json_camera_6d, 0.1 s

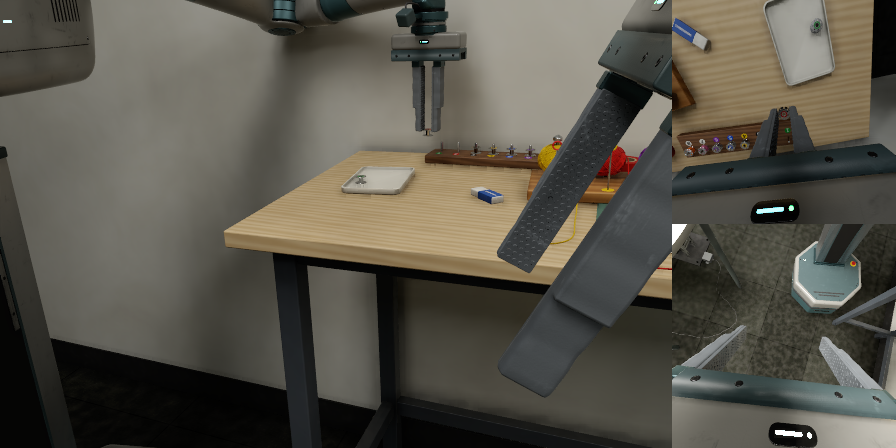R 104 38 322, -41 82 39, 25 -32 92, 128. L 175 -188 1122, 4 95 32, -89 -11 45, 20. Base. Camera 289, -6 -94 -33
{"right": {"position": [0.104, 0.038, 0.322], "rotation": [-0.880, -0.469, 0.075, 0.247, -0.316, 0.916], "gripper": 0.128}, "left": {"position": [0.175, -0.188, 1.122], "rotation": [-0.461, 0.306, -0.833, -0.886, -0.112, 0.449], "gripper": 0.020}, "base": [0.000, 0.000, 0.000]}

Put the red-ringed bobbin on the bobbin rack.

{"right": {"position": [0.104, 0.038, 0.321], "rotation": [-0.880, -0.470, 0.075, 0.247, -0.317, 0.916], "gripper": 0.128}, "left": {"position": [0.222, -0.200, 1.160], "rotation": [-0.461, 0.317, -0.829, -0.886, -0.107, 0.451], "gripper": 0.016}, "base": [0.000, 0.000, 0.000]}
